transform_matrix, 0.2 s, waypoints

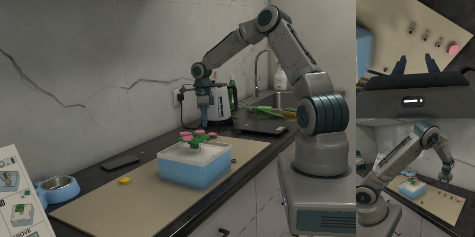R 448 -398 127, -1 1 -100, 8 -100 -1, 50. Base. Camera 260 975 506, 21 -95 -25, -98 -20 -7
matrix: 0.997 0.078 -0.008 0.448 0.078 -0.997 0.009 -0.398 -0.008 -0.009 -1.000 0.127; gripper: 0.050
base: 0.000 0.000 0.000

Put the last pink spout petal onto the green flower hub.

matrix: 0.996 -0.091 -0.006 0.445 -0.091 -0.996 0.006 -0.450 -0.007 -0.006 -1.000 0.111
